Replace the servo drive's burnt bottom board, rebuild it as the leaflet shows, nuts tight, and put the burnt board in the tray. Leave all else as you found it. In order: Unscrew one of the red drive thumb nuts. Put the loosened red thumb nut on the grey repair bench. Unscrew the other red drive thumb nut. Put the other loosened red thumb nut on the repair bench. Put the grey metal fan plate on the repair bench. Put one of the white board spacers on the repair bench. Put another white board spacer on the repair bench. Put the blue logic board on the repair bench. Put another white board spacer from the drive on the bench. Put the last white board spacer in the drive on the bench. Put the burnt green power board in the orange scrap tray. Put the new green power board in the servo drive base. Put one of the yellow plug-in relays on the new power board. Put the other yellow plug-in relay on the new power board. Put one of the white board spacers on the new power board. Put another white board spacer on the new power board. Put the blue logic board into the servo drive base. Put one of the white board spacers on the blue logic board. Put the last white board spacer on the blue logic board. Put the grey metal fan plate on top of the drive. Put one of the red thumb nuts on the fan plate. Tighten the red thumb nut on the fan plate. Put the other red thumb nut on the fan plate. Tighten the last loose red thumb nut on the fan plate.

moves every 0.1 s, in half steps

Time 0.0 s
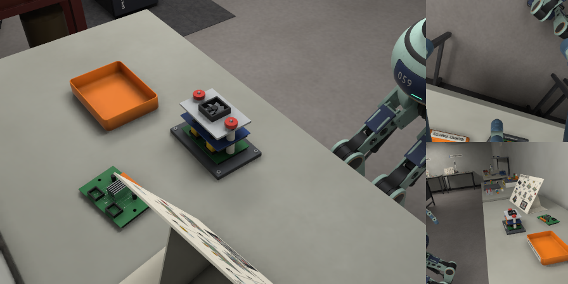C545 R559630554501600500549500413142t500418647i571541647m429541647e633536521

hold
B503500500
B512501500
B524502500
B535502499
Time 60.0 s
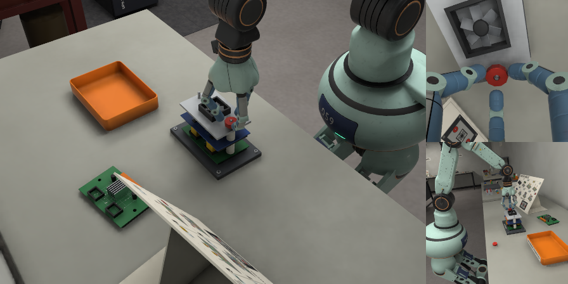C545 R510653421499600500597500475031t500477646i521511646m479511646e567538463

R500500500501612498500
R500502500501614498500
R500502500500610500500m500501500
R500500500499612502500
R500498500497614501500
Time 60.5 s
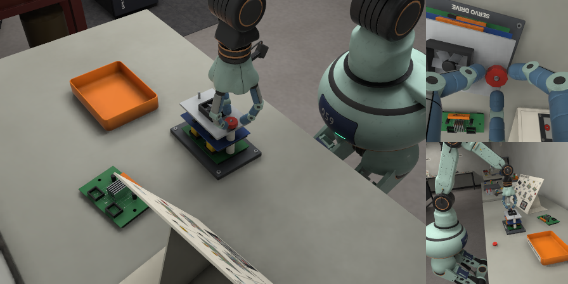C545 R510653421500600500525500403032t500476646i521511646m479512646e567539462

R500500500498612499500
R500500500499610497500
R500500500500612500500
R500500500500612500500
R500500500498612499500
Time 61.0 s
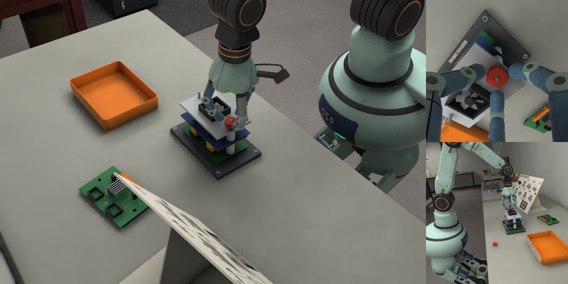C545 R510653421500600500427500432032t500476646i521511646m479512646e567539462

R500500500498612499500
R500500500500612500500
R500500500500612500500
R500500500500612500500
R500500500500612500500
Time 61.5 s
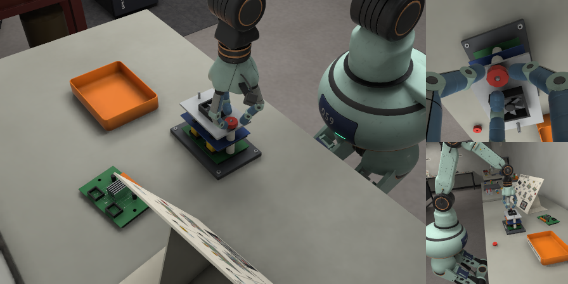C545 R510653421500600500405500531032t500476646i521511646m479512646e566539462

R500500500500612500500
R500500500499612502500
R500500500499612502500
R500504500498594499500
R500510500498564499500
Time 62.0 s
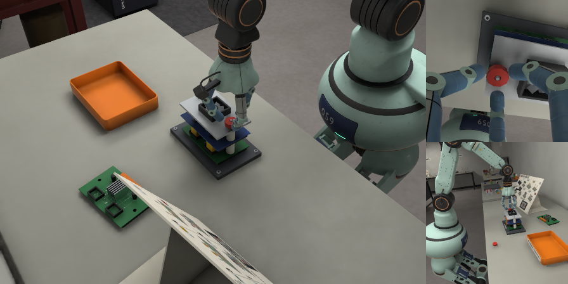C545 R510654421500600500476500597032t500476646i521511646m479512646e566539462

R500510500500534500500
R500504500500514500500
hold
hold
Rt500504500i496499500m503498500
hold
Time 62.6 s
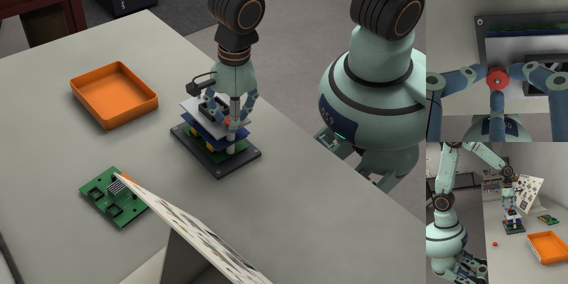C545 R510655421500600500492500600031t500477646i521511646m480512646e566539462

Rt500504500m503498500
Rt500504500i499499500m504498500
Rt500499500i501500500m504498500
Rt500503498i496497498m504498498
Rt500506497i491495496m507495496
Rt500506498i492496497m505497497
R500500500500492500500i492496497m506496497
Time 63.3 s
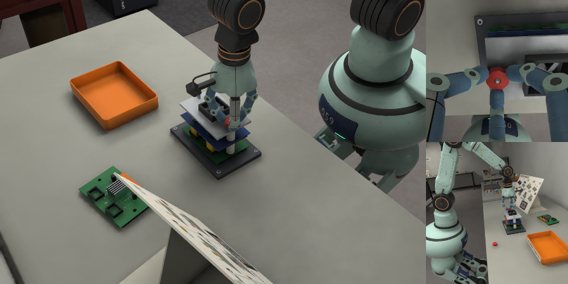C545 R510655421500600500491500600024t500481646i518510646m483510646e566539462

R500500500502454501500t500506498i492496497m507496497
R500500500502412501500m508496496
R501500498500396500500i492494496m509496496
R502500501500392500500t500507497i492493496m511496495
R500500500500390500500t500508497i490492495m512495495
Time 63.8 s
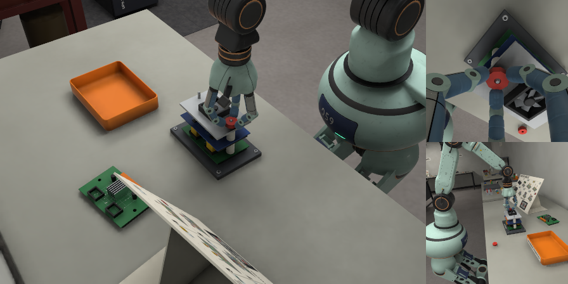C545 R510655421500600500419500559023t500481646i517511646m483509646e566539462

R500500500500392500500m512495494
R500500500502392501500
R500500500502390501500
R501500498501392498500
R501500498501390498500
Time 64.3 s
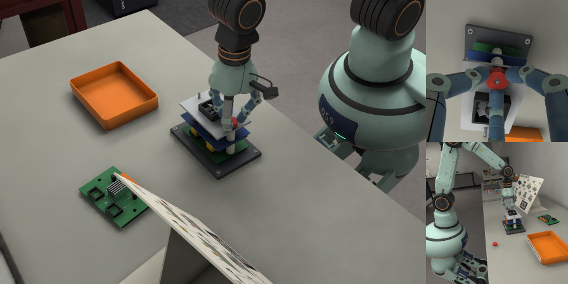C545 R510655421500600500408500461023t500481646i516510646m482509646e566539462

R500502500500390500500
R500500500500390500500
R501500498502392501500t500508496i492492495m513496494
R501502498502392501500
R501500498500392500500
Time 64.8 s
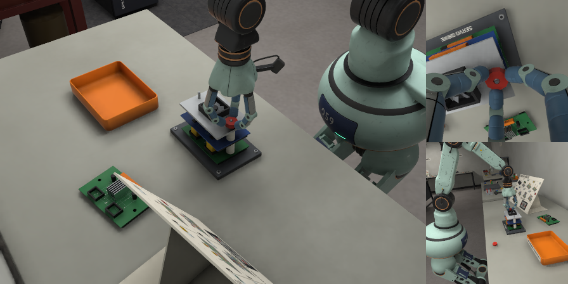C545 R510655421500600500487500401023t500481646i516510646m483509646e566539462

R501500498500390500500
R501500498500392500500
R501500498502392501500
R502500501502390501500m512497495
R502500501500390500500
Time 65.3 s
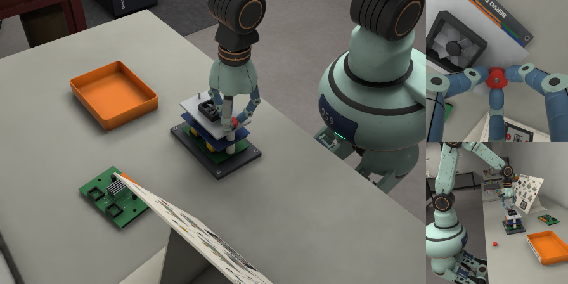C545 R510655421500600500579500438022t500481646i517509646m484509645e566539462

R500500500500392500500
R501500498500392500500
R503500499502390501500
R502502501502398501500t500509496m510496496
R500502500500436500500
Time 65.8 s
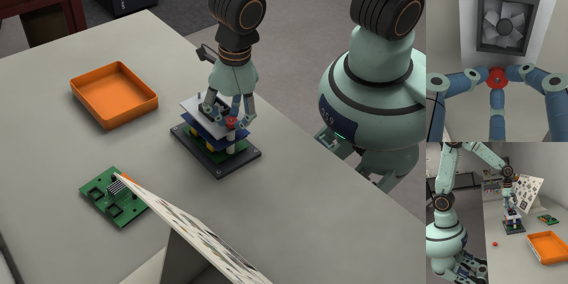C545 R510655421500600500596500530023t500481646i517509646m484509645e566539462

R500500500
hold
hold
Rt500507497i492495496m507496496
R500498500500502500500t500502499i497498499m503499499
R500496500500514500500t500499500i501501500m499501500
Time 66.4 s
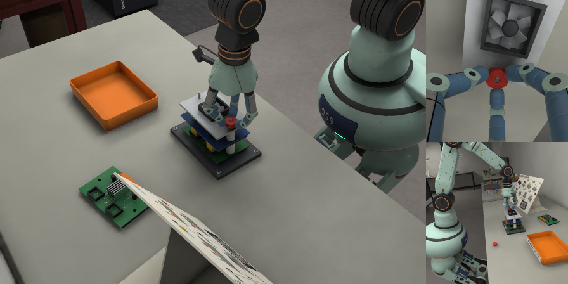C545 R510654421500600500595500532024t500480646i518509646m483510646e566539462

R500494500500534500500t500497500i503501500m498502500
R500494500500566500500m498501500
R502494501500594500500i501501500
R500496500498606499500t500499500i501501500m498501500
R500500500498610499500t500499501i501501501m498501501
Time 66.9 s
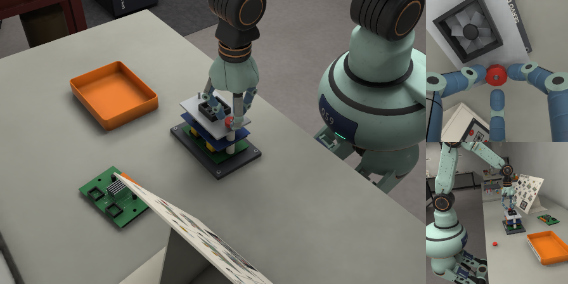C545 R510653421500600500590500457029t500477646i520511646m481511646e567538463

R500502500500610500500t500498501i501501501m498501501
R500500500500610500500
R501500498500610500500t500499500i500501500m499500500
R500500500498608499500
R500500500498608499500
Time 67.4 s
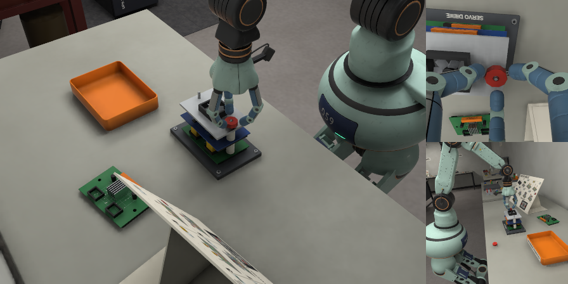C545 R510653421500600500508500400032t500476647i521512647m479512646e567538463

R500500500500610500500
R500500500500610500500
R500500500498608499500
R500500500498610499500
R500500500500608500500
